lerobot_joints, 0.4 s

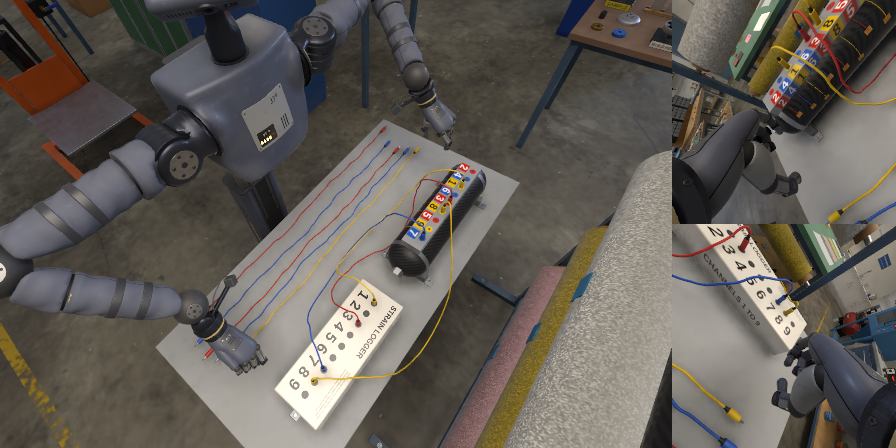R joints 3 99 -54 128 5 -33 75, 343 -419 112, 0 -21 -98, 98 19 -4, 10, tips 17 29 106, 18 65 108, 6 43 74, -10 40 66, -21 39 59. L joints 74 102 -106 131 37 -39 40, 365 425 171, 1 19 -98, -98 18 3, 45, tips 15 -6 120, 15 -88 121, 6 -44 74, -10 -41 66, -21 -39 59. Torso joints 818. Base. Camera 661 -359 978, -38 37 -85, 78 63 -8
{"right_j1.pos": 3.1, "right_j2.pos": 98.8, "right_j3.pos": -54.1, "right_j4.pos": 128.0, "right_j5.pos": 4.5, "right_j6.pos": -33.5, "right_j7.pos": 75.0, "right_grip.pos": 10, "right_thumb_x.pos": 17.3, "right_thumb_y.pos": 29.3, "right_thumb_z.pos": 105.9, "right_index_x.pos": 17.6, "right_index_y.pos": 65.2, "right_index_z.pos": 107.7, "right_middle_x.pos": 6.4, "right_middle_y.pos": 43.4, "right_middle_z.pos": 74.2, "right_ring_x.pos": -9.6, "right_ring_y.pos": 39.8, "right_ring_z.pos": 65.9, "right_little_x.pos": -21.1, "right_little_y.pos": 38.9, "right_little_z.pos": 59.5, "left_j1.pos": 74.3, "left_j2.pos": 102.4, "left_j3.pos": -105.7, "left_j4.pos": 130.5, "left_j5.pos": 36.5, "left_j6.pos": -38.7, "left_j7.pos": 40.2, "left_grip.pos": 47, "left_thumb_x.pos": 15.2, "left_thumb_y.pos": -6.0, "left_thumb_z.pos": 120.2, "left_index_x.pos": 15.2, "left_index_y.pos": -87.7, "left_index_z.pos": 120.9, "left_middle_x.pos": 6.3, "left_middle_y.pos": -43.9, "left_middle_z.pos": 73.8, "left_ring_x.pos": -9.9, "left_ring_y.pos": -40.6, "left_ring_z.pos": 65.8, "left_little_x.pos": -21.5, "left_little_y.pos": -38.7, "left_little_z.pos": 59.3, "t1.pos": 817.6, "forward.pos": 0.0, "left.pos": 0.0, "turn_left.pos": 0.0}

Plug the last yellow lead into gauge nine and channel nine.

{"right_j1.pos": 0.8, "right_j2.pos": 94.4, "right_j3.pos": -64.0, "right_j4.pos": 129.7, "right_j5.pos": -15.1, "right_j6.pos": -51.6, "right_j7.pos": 88.9, "right_grip.pos": 11, "right_thumb_x.pos": 17.0, "right_thumb_y.pos": 29.3, "right_thumb_z.pos": 105.9, "right_index_x.pos": 17.9, "right_index_y.pos": 64.3, "right_index_z.pos": 107.6, "right_middle_x.pos": 6.4, "right_middle_y.pos": 43.4, "right_middle_z.pos": 74.3, "right_ring_x.pos": -9.7, "right_ring_y.pos": 39.8, "right_ring_z.pos": 65.4, "right_little_x.pos": -20.8, "right_little_y.pos": 38.8, "right_little_z.pos": 59.5, "left_j1.pos": 75.4, "left_j2.pos": 104.3, "left_j3.pos": -123.3, "left_j4.pos": 126.2, "left_j5.pos": 2.6, "left_j6.pos": -38.2, "left_j7.pos": 64.3, "left_grip.pos": 47, "left_thumb_x.pos": 14.8, "left_thumb_y.pos": -5.8, "left_thumb_z.pos": 120.2, "left_index_x.pos": 15.1, "left_index_y.pos": -87.5, "left_index_z.pos": 120.9, "left_middle_x.pos": 6.3, "left_middle_y.pos": -43.9, "left_middle_z.pos": 73.9, "left_ring_x.pos": -9.9, "left_ring_y.pos": -40.8, "left_ring_z.pos": 65.5, "left_little_x.pos": -20.9, "left_little_y.pos": -38.8, "left_little_z.pos": 59.1, "t1.pos": 817.6, "forward.pos": 0.0, "left.pos": 0.0, "turn_left.pos": 0.0}
